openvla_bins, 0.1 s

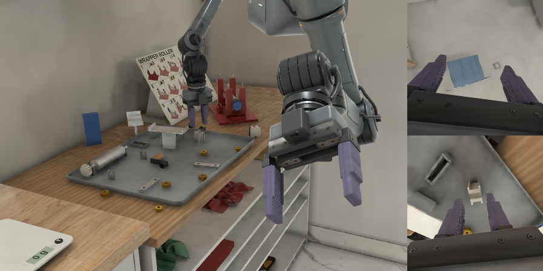R -19 -49 1739, 4 93 35, 89 -20 42, 39. L 132 82 591, -9 80 -59, 79 -30 -53, 94. Base. Camera 1499, -4 -93 -35

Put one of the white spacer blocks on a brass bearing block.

128 130 128 128 128 128 106 128 128 128 128 128 128 255 128 128 128
